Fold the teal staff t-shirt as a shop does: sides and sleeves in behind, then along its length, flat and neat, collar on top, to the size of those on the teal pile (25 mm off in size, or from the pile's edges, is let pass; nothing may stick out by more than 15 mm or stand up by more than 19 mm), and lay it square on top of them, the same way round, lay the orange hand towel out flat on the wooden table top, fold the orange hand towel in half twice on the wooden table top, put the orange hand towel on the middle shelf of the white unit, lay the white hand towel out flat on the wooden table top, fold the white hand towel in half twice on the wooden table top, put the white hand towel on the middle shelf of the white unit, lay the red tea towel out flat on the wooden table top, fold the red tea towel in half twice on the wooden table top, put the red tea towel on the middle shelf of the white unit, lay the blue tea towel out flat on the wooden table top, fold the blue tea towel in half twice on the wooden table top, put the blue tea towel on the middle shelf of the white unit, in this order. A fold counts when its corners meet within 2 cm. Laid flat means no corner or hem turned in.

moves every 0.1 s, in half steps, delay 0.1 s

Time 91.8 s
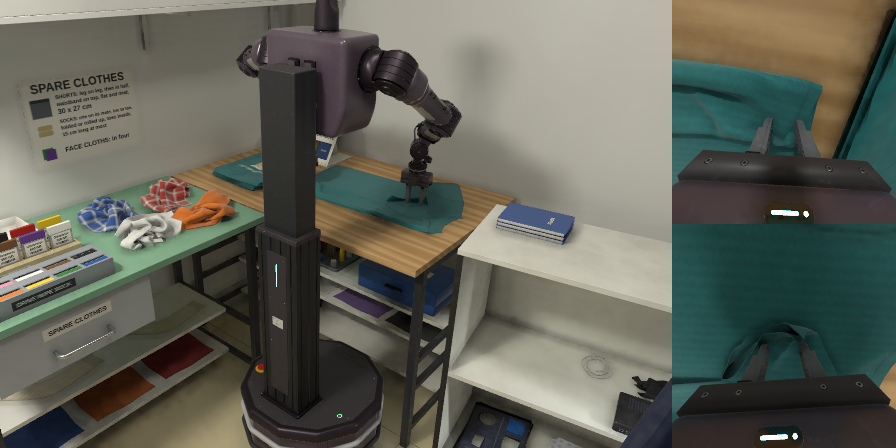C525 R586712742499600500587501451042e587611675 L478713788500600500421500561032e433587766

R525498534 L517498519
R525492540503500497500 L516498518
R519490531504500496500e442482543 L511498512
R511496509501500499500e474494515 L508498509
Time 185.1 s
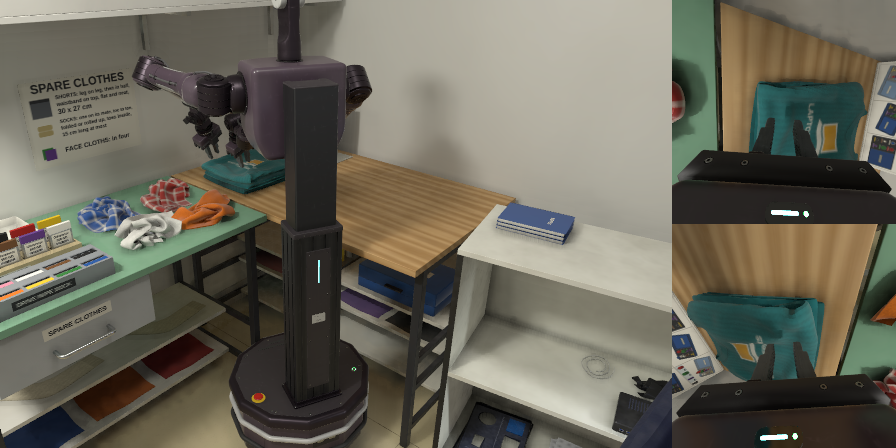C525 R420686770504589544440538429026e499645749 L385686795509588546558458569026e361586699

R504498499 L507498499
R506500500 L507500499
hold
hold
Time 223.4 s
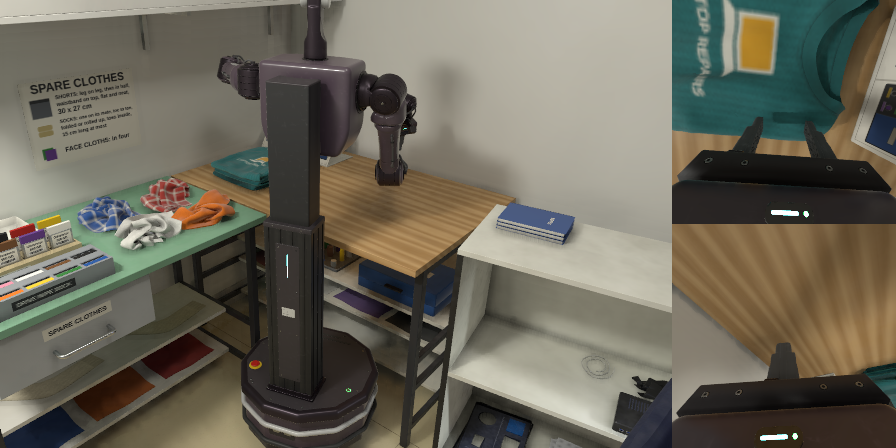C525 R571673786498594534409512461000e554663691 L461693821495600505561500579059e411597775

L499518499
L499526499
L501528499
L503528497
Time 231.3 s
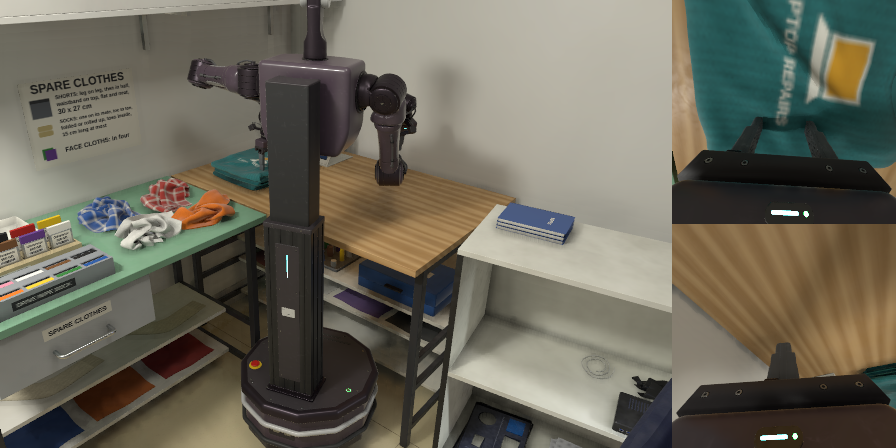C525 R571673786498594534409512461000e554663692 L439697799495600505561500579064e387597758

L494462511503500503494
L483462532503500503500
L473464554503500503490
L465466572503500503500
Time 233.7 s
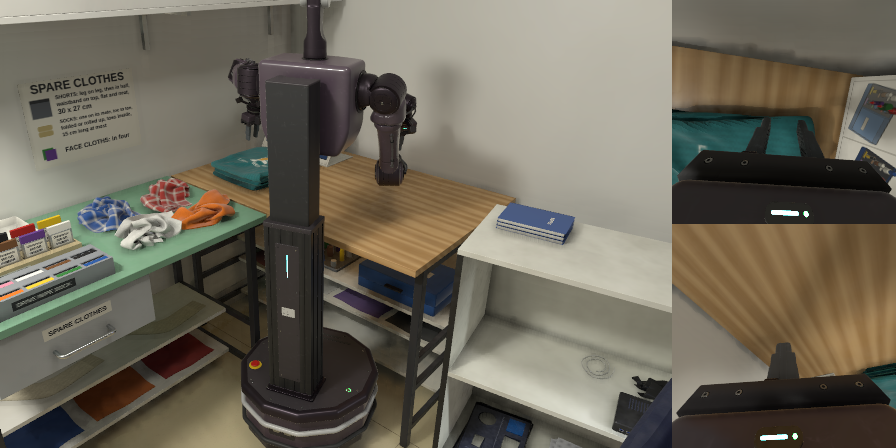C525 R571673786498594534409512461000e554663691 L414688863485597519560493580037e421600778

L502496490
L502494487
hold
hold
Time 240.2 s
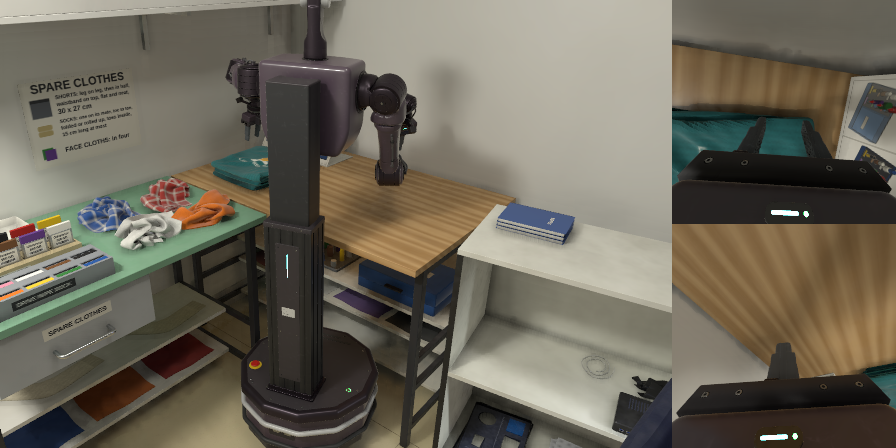C525 R571673786498594534409512461000e554663691 L414688862485597520560493580051e419599777

hold
hold
L515500481497502500500
L529504469494502500505
L539510460494502500500
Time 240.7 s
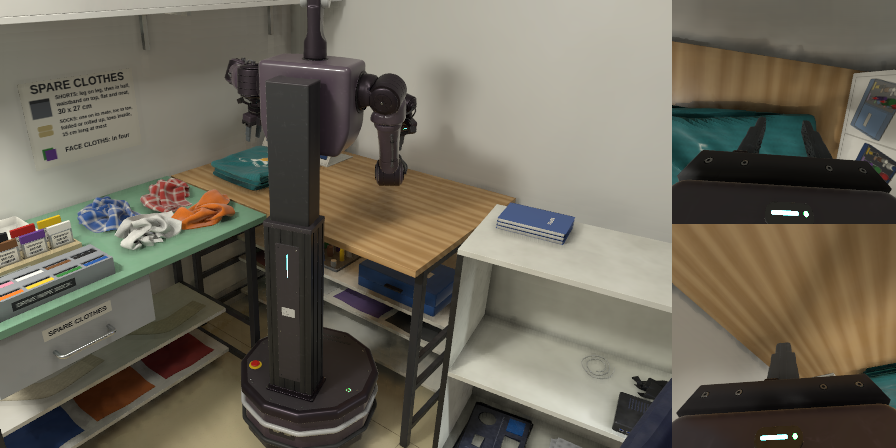C525 R571673786498594534409512461000e554663691 L418689859485597517560495580051e417599777

L544516453493502501507
L538520456492500499500e506500500
L533522465493500498500e511504501
L526524472
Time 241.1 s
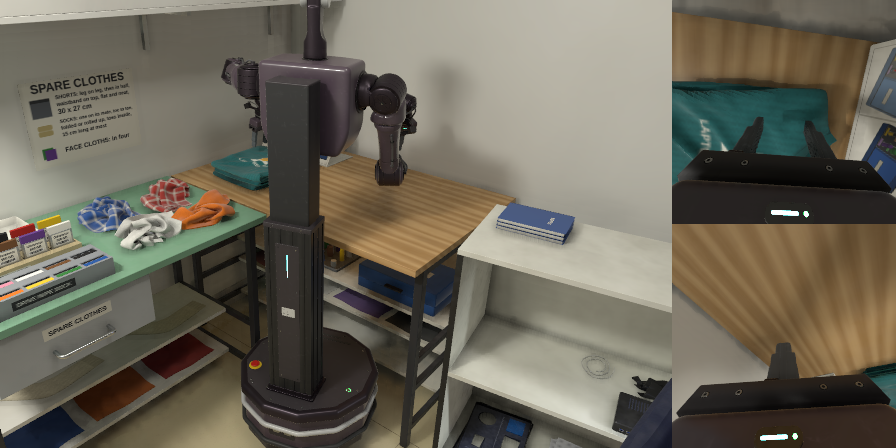C525 R571673786498594534409512461000e554663691 L426694852485598513561499579058e415599776

L517530477
L508528488
L503526495
L503520497
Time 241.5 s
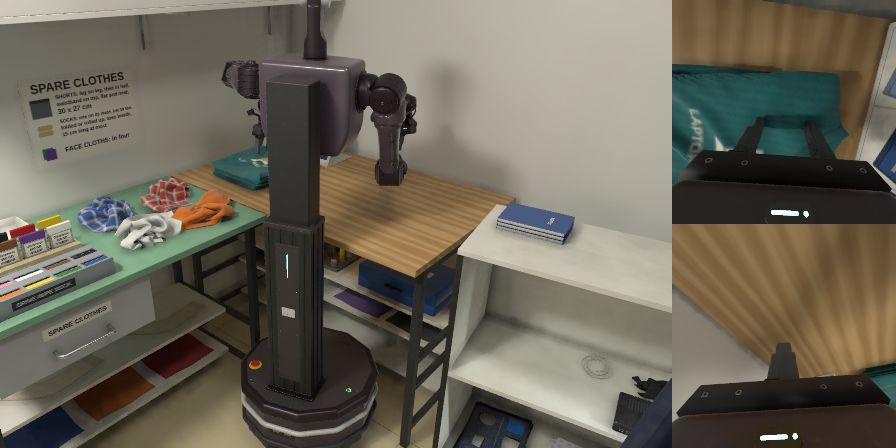C525 R571673786498594534409512461000e554663691 L428700849485598512561499579058e415602776

L502514496
L497504497
L493500501
L489500502
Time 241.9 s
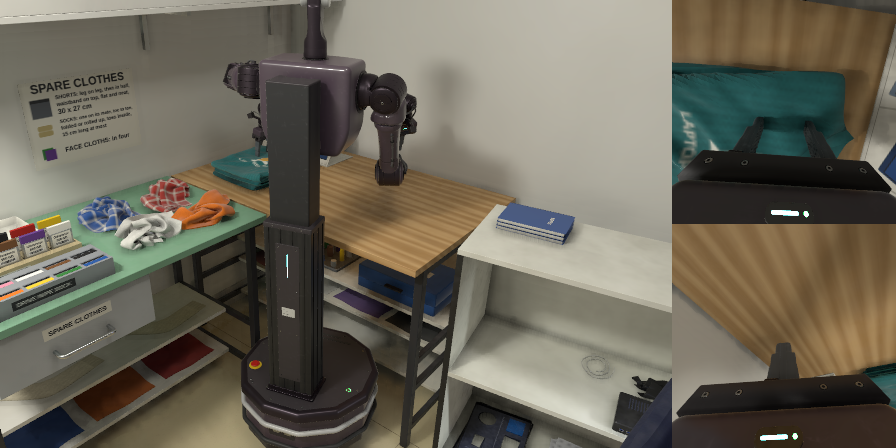C525 R571673786498594534409512461000e554663691 L427702849486598512561499579058e417603776

L487500503
L487500503
L486500502
L487500501
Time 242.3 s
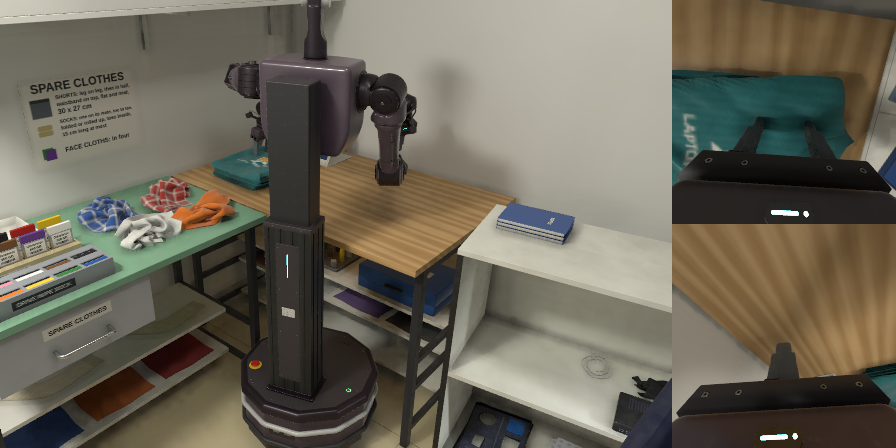C525 R572673786498594534409512461000e554663691 L425702851486598512561499579058e417604776

L486500502
L486500502
L487500501
L486500502
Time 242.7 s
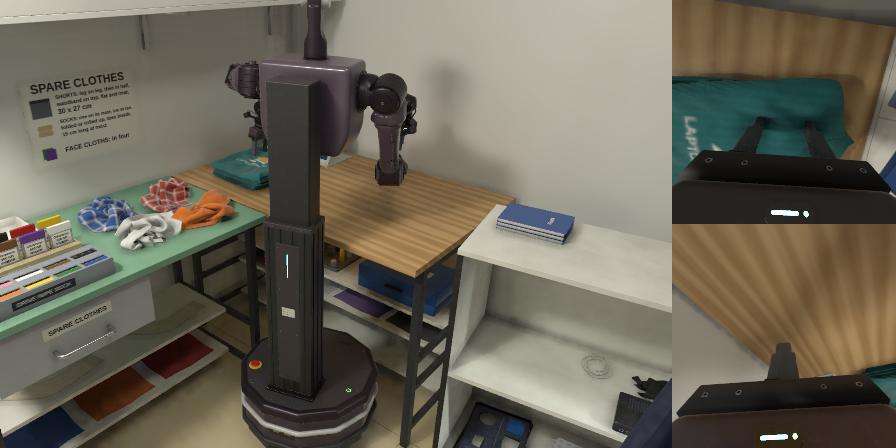C525 R571673786498594534409512461000e554663691 L423702852486598512561499579058e418604776

L486500502
L492500499
hold
hold
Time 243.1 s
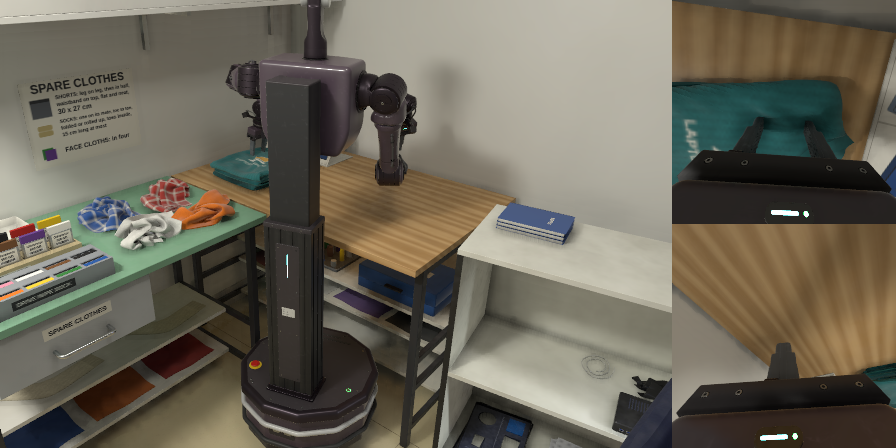C525 R571673786498594534409512461000e554663691 L422702852486598512561499579058e419605777

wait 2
L496488496
L496476496
L497464497
L502456496
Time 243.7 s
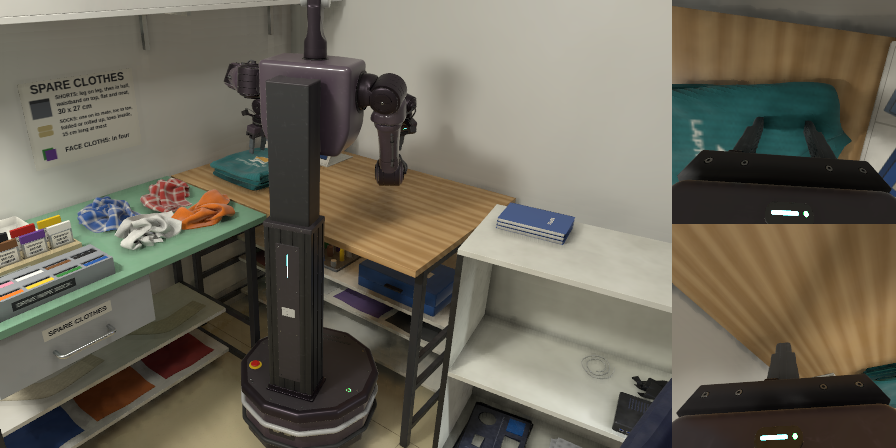C525 R571673786498594534409512461000e554663691 L421698853486598512561499579058e416602776

L505460493501488499500
L510468491503476497500
L518476484502470496500
L525478477503466495503
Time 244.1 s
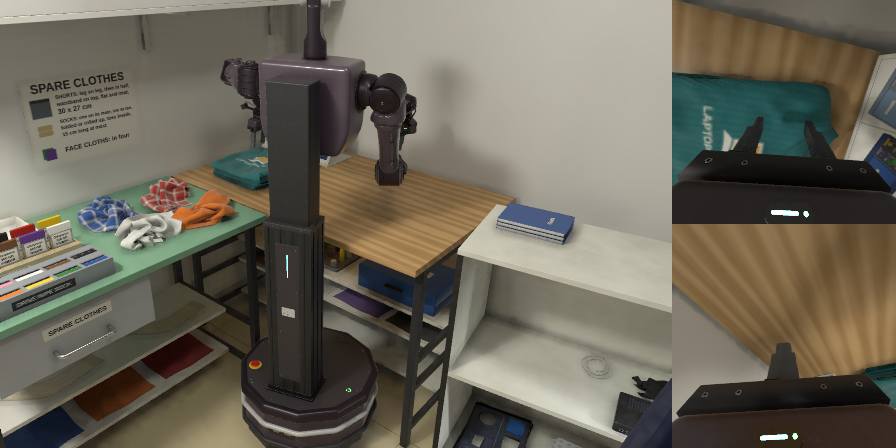C525 R571673786498594534409512461000e554663691 L424691851486598511546496589058e413599775

L536480471503464495500
L542480466503464495500
L548482463503464495500
L549486462503464495500
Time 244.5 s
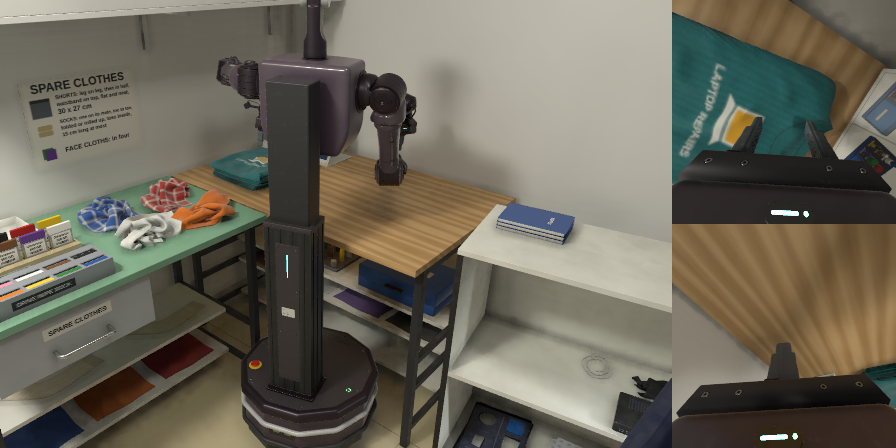C525 R571673786498594534409512461000e554663691 L433687844487599510519492598061e409598774

L549490462502464493500
L548492460502464493500e501498501
L545494463503466495500e507494505
L542494466502466496503e508492503
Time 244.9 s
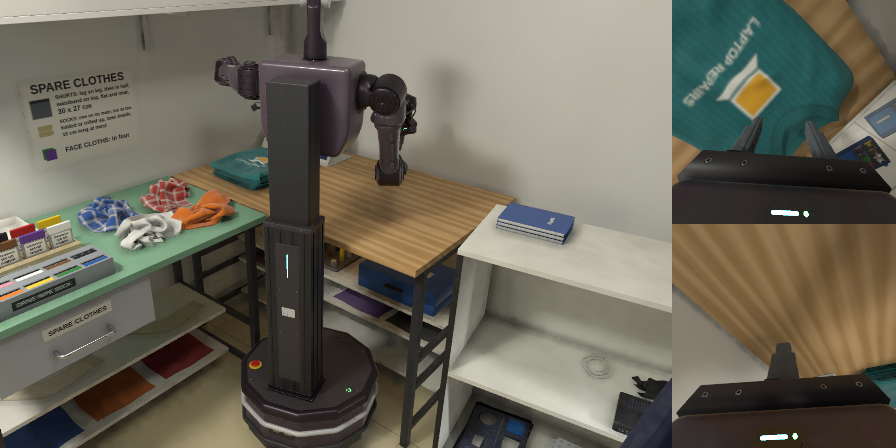C525 R571673786498594534409512461000e554662691 L442686837489599510495490599061e408598773

L540498467502464496500e515490508
L539500468502464496500e515490508
L540500470503464495500e515490508
L539506468503464495500e515496508
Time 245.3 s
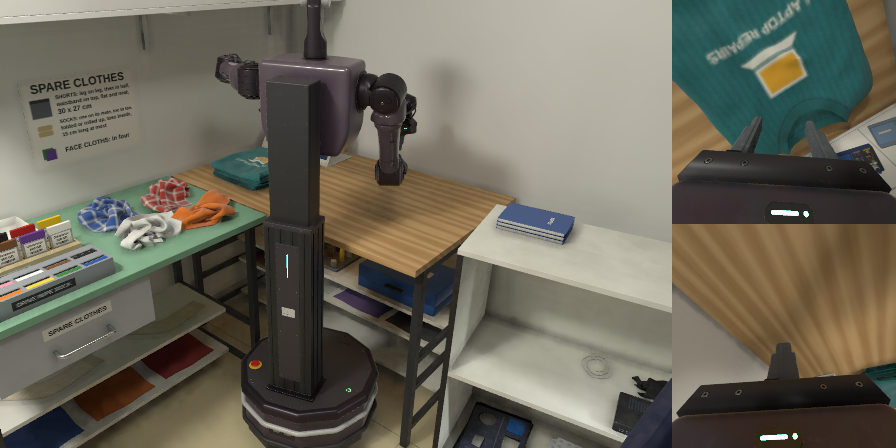C525 R571673786498594534409512461000e554662691 L451686831490599508468489594064e409595774

L540506467502464496500e518502508
L539508465502464496500e519502510
L540508467502464496500
L539510465502464496500
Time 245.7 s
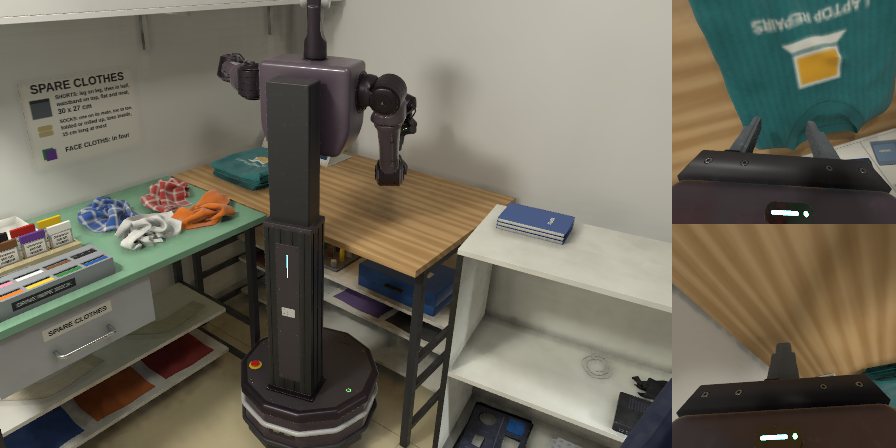C525 R571673786498594534409512461000e554663691 L460689823491599507440489579064e412595775

L539514465503464497500e519508507
L539514468504466496500e521500508
L531512472502472496500e521502508
L522510480500480497500
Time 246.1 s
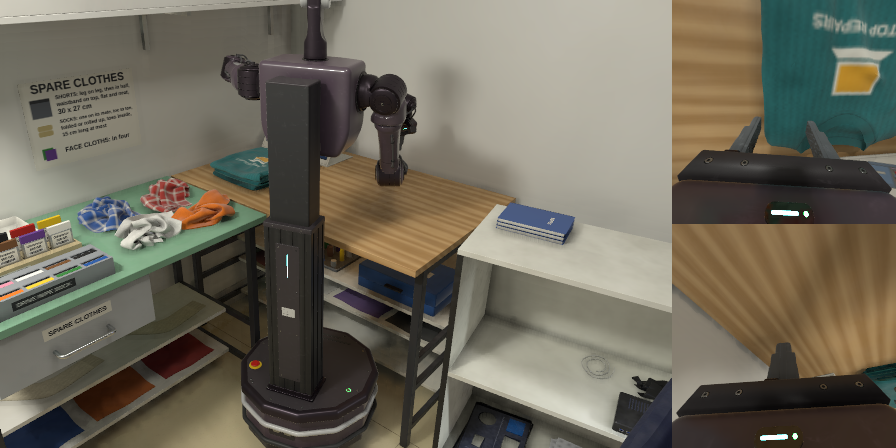C525 R571673786498594534409512461000e554663692 L468692817492599507423489563064e415596776

L511506488501490499500
L503500495
hold
hold
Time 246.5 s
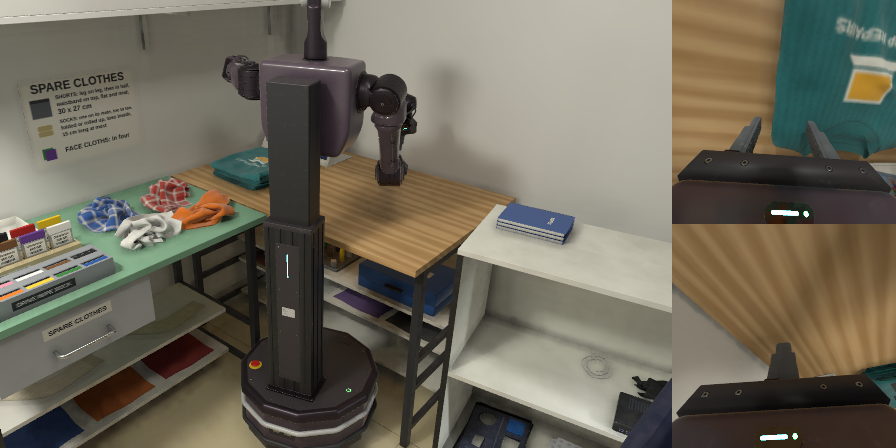C525 R571673786498594534409512461000e554663692 L468693816492599507421489561064e415597776

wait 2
L500498500
L500500503
hold
L500498497
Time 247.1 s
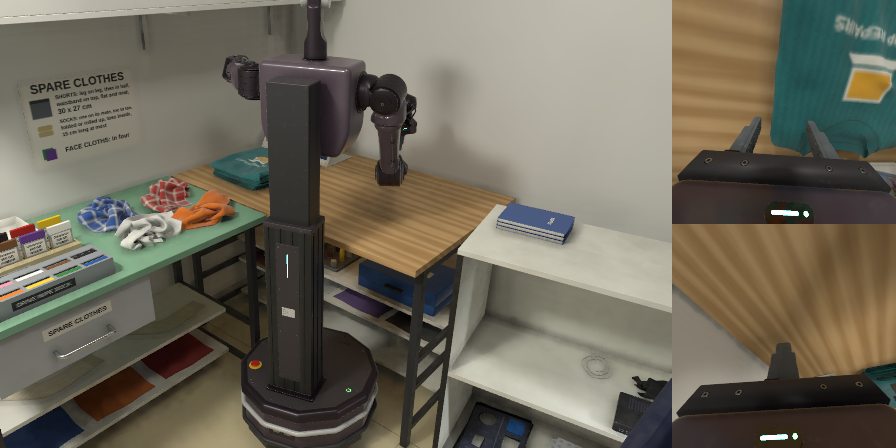C525 R571673786498594534409512461000e554663692 L468693817492599507421489561064e415597776

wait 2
L494502490
L481506479500500500497
L471512470500502500500
L468516467
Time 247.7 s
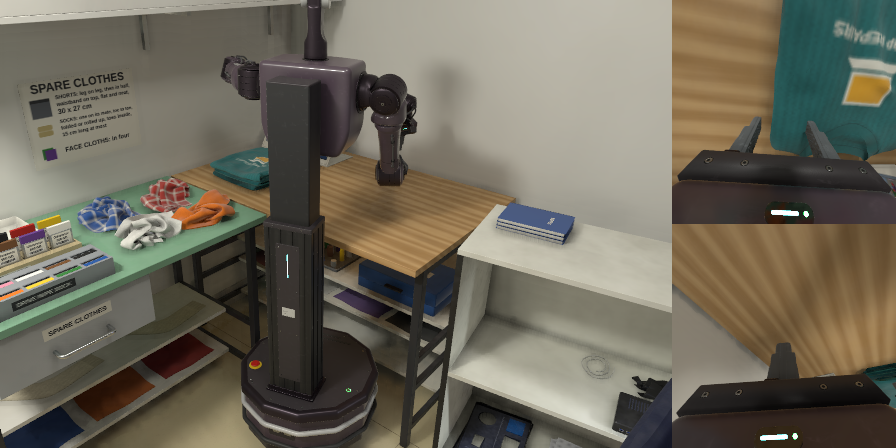C525 R572674786498594534409512461000e554663692 L465694814492599507422489561064e411598775

L477520475501502501500
L491522487
L499524496
L501526499
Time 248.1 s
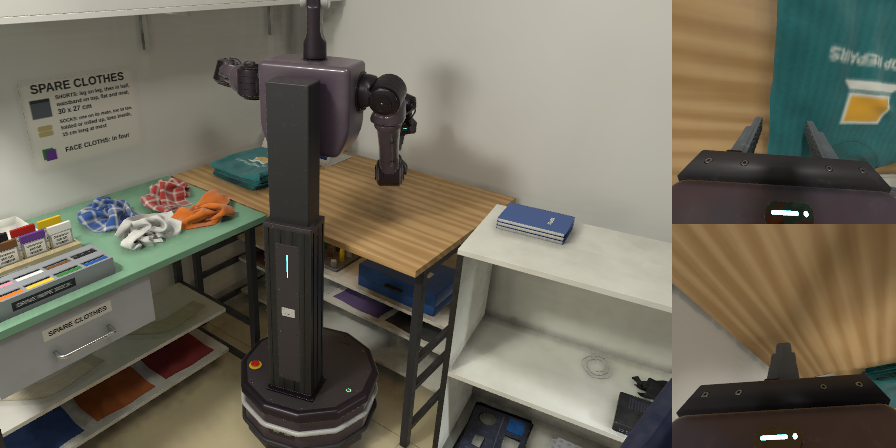C525 R571673786498594534409512461000e554663692 L461699810491599508422488562061e409600773

L501522499
L500516497500500500492
L499508499
L496502501501500501485
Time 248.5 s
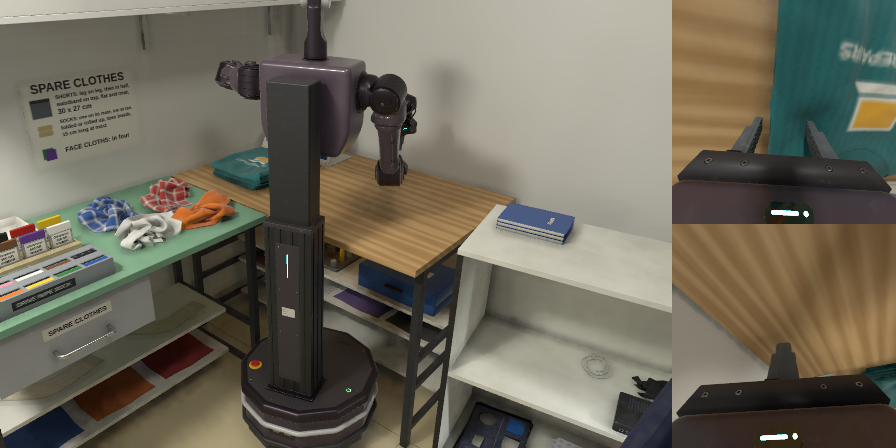C525 R571673786498594534409512461000e554663692 L461703811491599508422488562061e410601774

L494500502503500503500
L494498502503500503478
L494498502503500503500
L496500501503500503490
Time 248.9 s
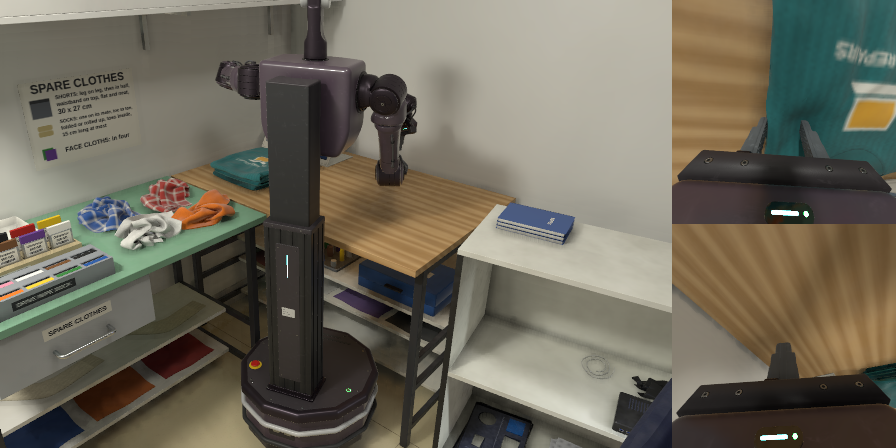C525 R571674786498594534409512461000e554663692 L460703812489599510423485562039e410601774

L496500501504500504490
L496500501504500504495
L494500502504500504500
L494500502505500506494
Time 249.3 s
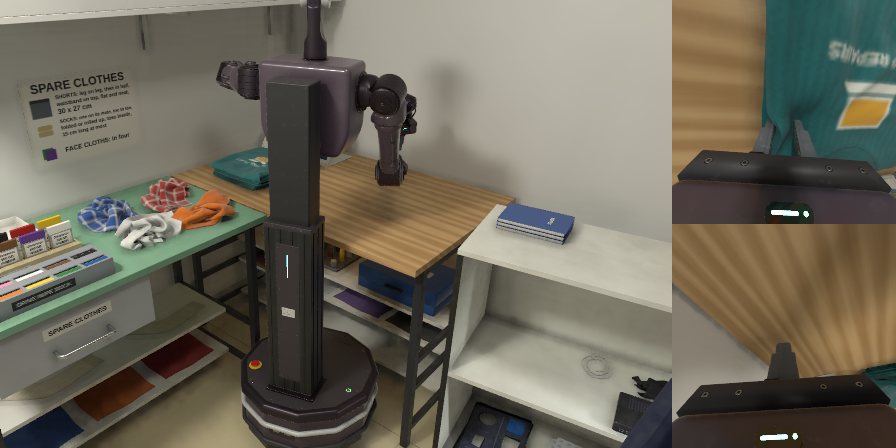C525 R571673786498594534409512461000e554663692 L459703813486598512423481561025e410601774

L494500502507500507500
L494500502505500509490e518494508
L493500504506500510490
L493500504511500512494
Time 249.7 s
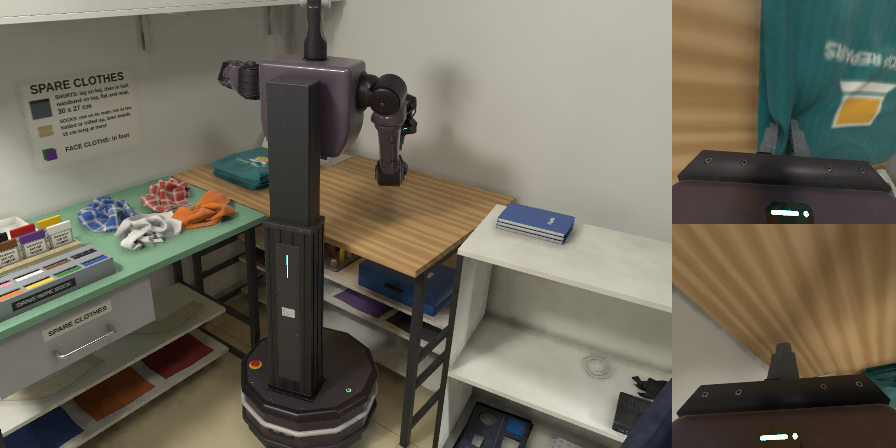C525 R572673786498594534409512461000e554663692 L458703814481597516425475561012e413600775

L494500502509500510494
hold
hold
hold
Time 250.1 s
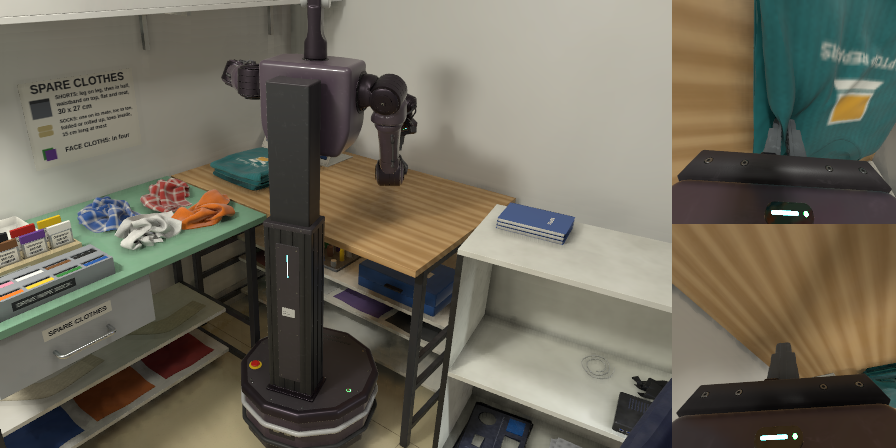C525 R572673786498594534409512461000e554663692 L457703814475595521426468559007e415601776

hold
hold
L499496499503500503500
L499490499505500506500
L502484496508500509500
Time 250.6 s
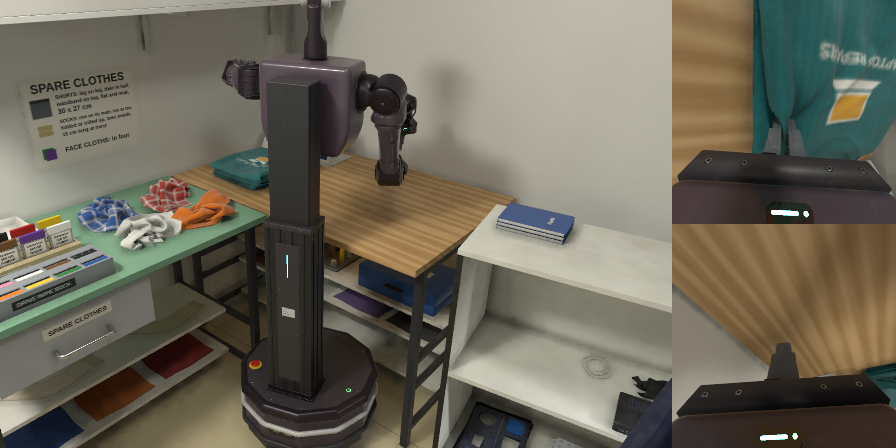C525 R571674786498594534409512461000e554663692 L457702814473593523427464558007e416600776

L505478493511500512500e532484512
L508478491512500513500e545480514
L510480491512500513500e552482513
L515484487513500515500e563482514
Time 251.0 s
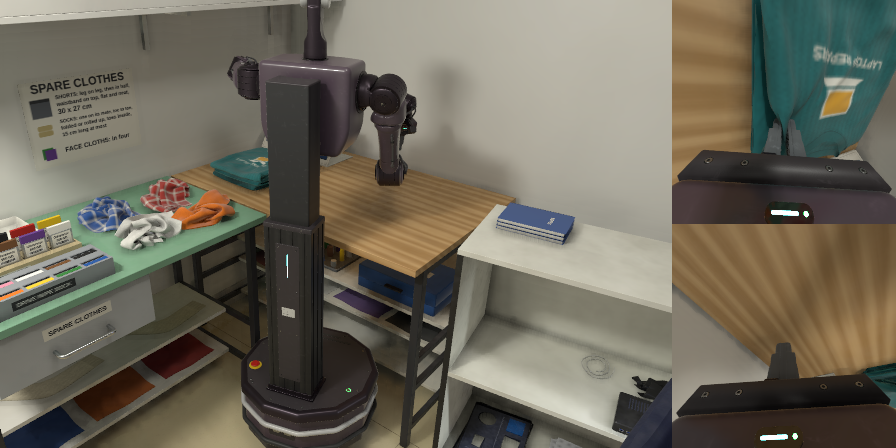C525 R571673786498594534409512461000e554663691 L459698813465589530431454555006e423597779

L518484484513500515500e567484513
L516490485509500513500e559492509
L512492487506500510500e549494504
hold
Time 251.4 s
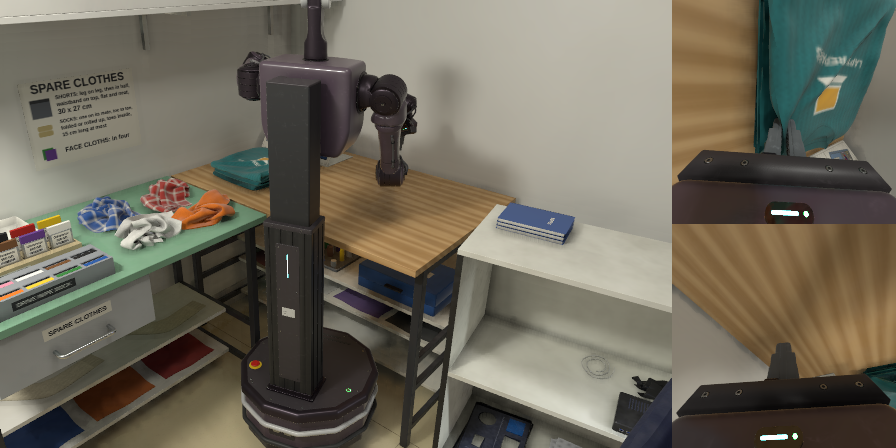C525 R572673786498594534409512461000e554663691 L462696810456582537436443551006e435593781

L502498496
hold
hold
hold
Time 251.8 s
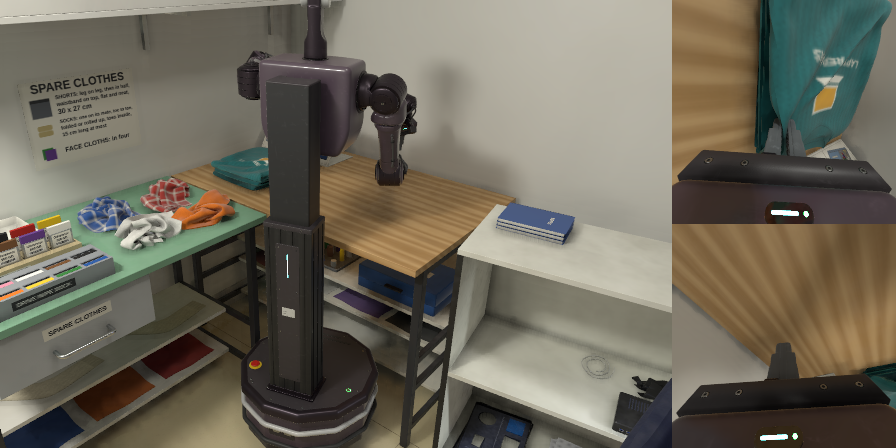C525 R572673786498594534409512461000e554663691 L462696810456582537436443551006e436593781

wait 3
L502498496
R505498493 L506496492
R509498489 L513492488497500497500e513488499
R515498484 L521490481496500496500e518478500
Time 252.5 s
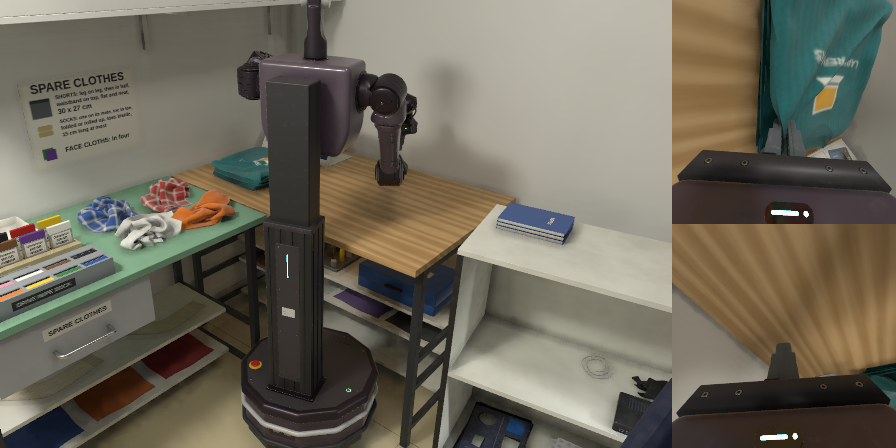C525 R573673785498594534409512461000e554663691 L464695809457583536435444552006e437592781

R520498480 L530490476496500493500e524474500
R521498479 L531492475495500494500e528474499
R521496479 L534492475495498494500
R521496479 L534494475495498494500
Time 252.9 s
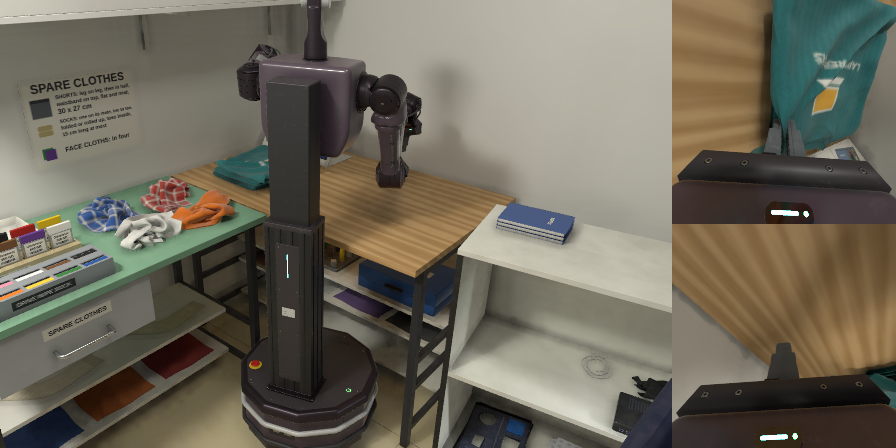C525 R577673781498594534409512461000e555664689 L470694804461586533433449553006e442587781

R520498477 L533496474493500493500
R520498477 L536498474492502491500
R520496477 L537500472492502491500
R521496476 L538504474492502491500
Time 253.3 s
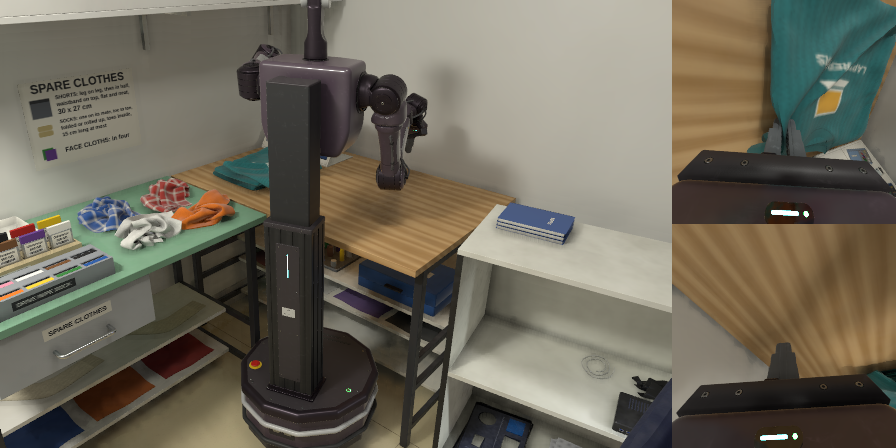C525 R581673777498594534409512461000e555665686 L478694799466590528430456557006e443588781

R523496474 L540506473491504490500
R521498476 L541508471488504489500e516504500
R520498474 L543508473491502490500
R520496474 L543508476491502490500
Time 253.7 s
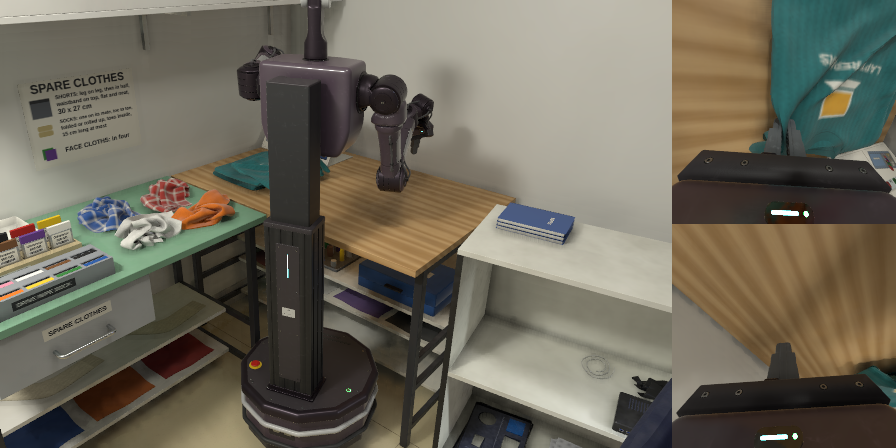C525 R587672771497594534409512461000e555665684 L488696793475594521428467561006e445589781

R521496476 L541510474491504490500
R521496476 L543510476491504490500
R518498476 L541512477491504490500
R518498476 L541512477491504490500
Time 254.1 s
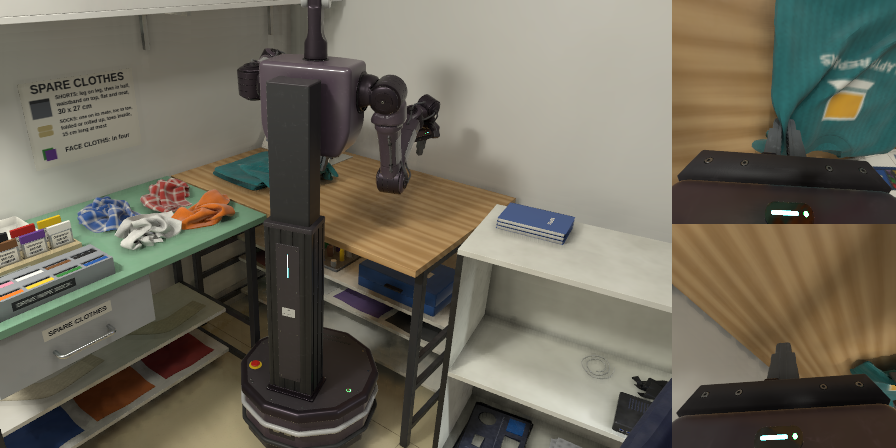C525 R591672767497594534409512461000e555666682 L497698788481597516428475565006e448592781

R518496476 L541510477491504490500
R520496477 L541512477491504490500
R517498477 L541514480492504491500
R515498478 L542514481492504491500
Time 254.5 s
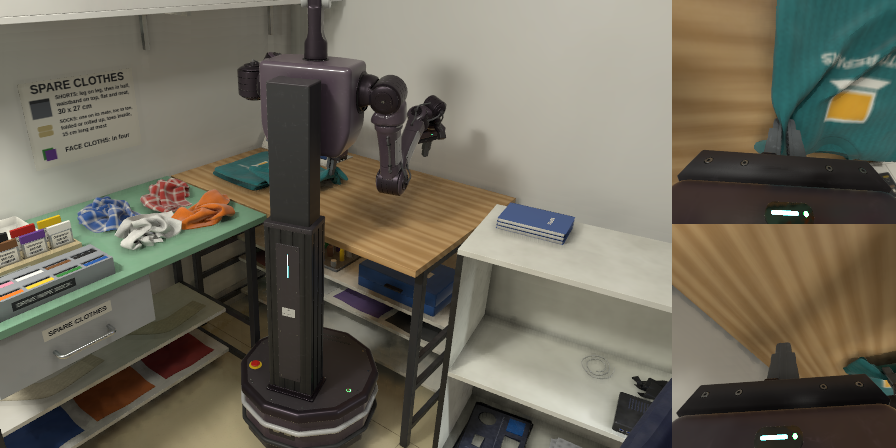C525 R596671761498594534409512461000e555666680 L507702784489599509429486569006e451595780

R515498478 L541514480492506491500
R512496481 L532510485493504493500
R509496486 L522508489495502494500
L510504494
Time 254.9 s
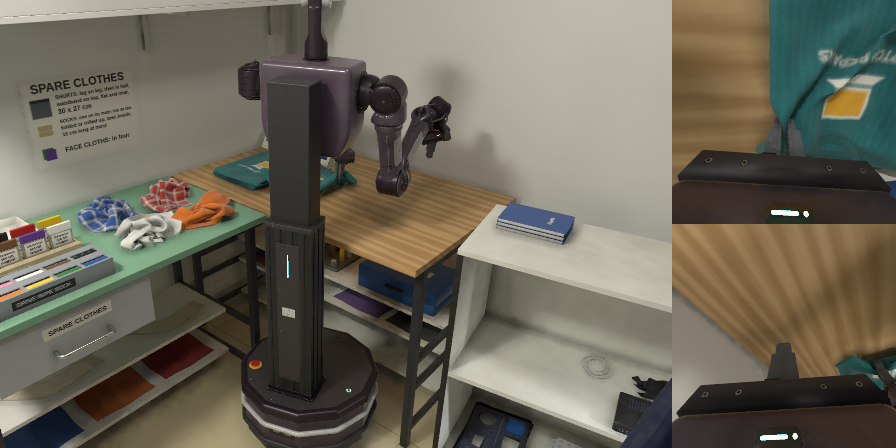C525 R599671758497594534409512461000e555666679 L514704781494600505430493571006e454598779

hold
hold
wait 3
L496498498
R496498498 L494498500
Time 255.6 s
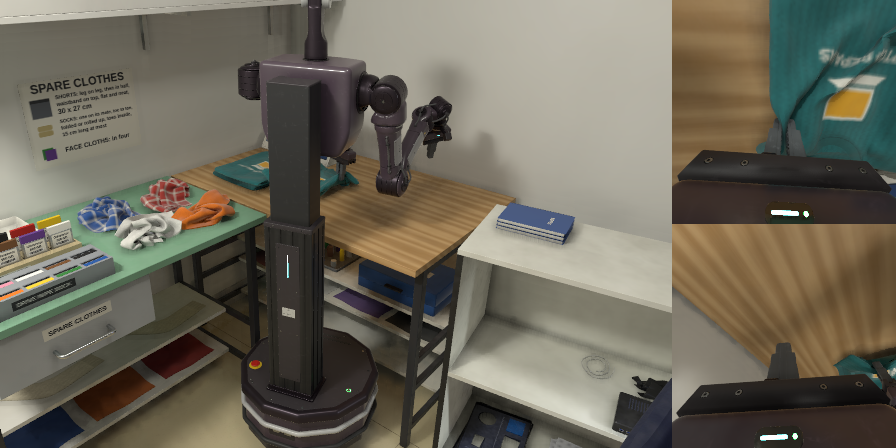C525 R599671758498594534409512461000e555666679 L514704781494600505430493571006e454598779

hold
hold
R499500499
L500500497
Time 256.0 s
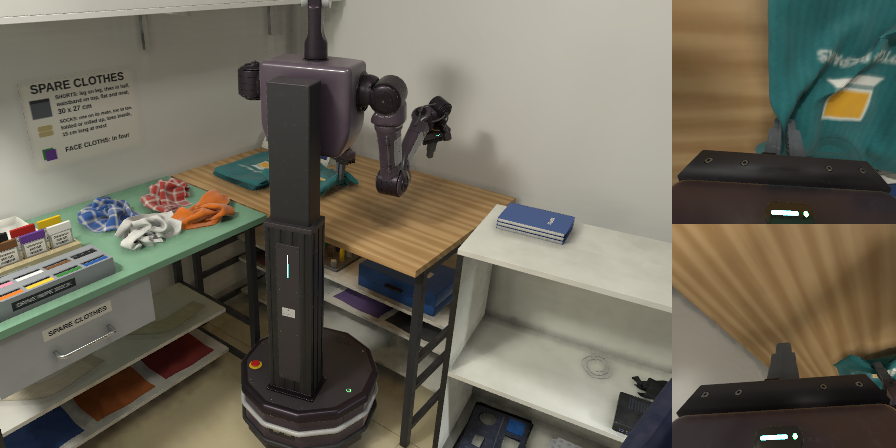C525 R598671758498594534409512461000e555666679 L513704781494600505430493571006e453598780

L506500495499500499500
L512502489
L521504484499498499500
L528506480500496497500
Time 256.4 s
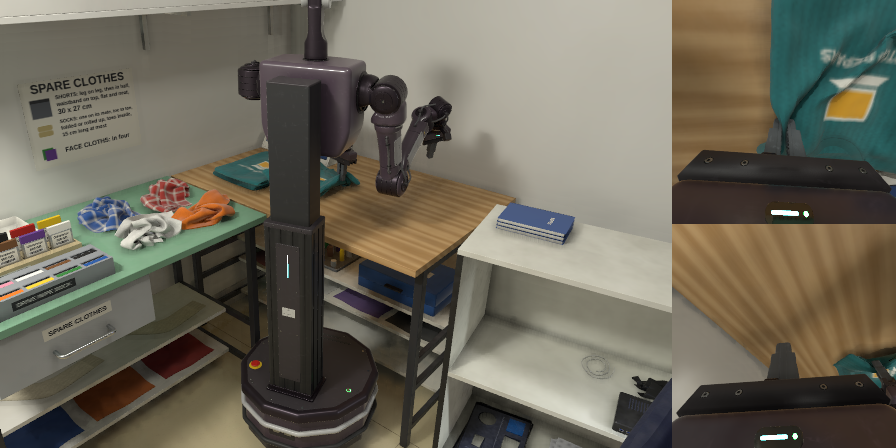C525 R598671758498594534409512461000e555666679 L517705779495600504429494571006e455600779

L531506478499496496500
L532506479
L532506479499498496500
L531504481500496494500
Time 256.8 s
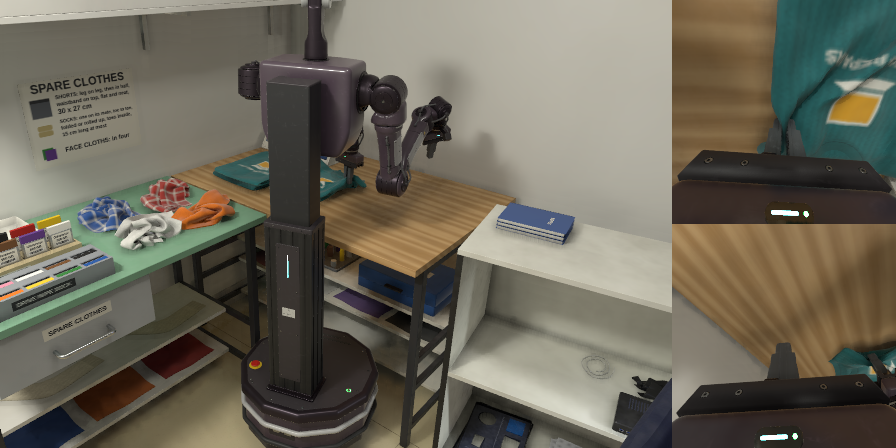C525 R598671758498594534409512461000e555666679 L525707774498600503428496569006e461603777

L532504482503494495500
L532504479506494495500
L531504481507494493500
L531502483507494493500e523504490
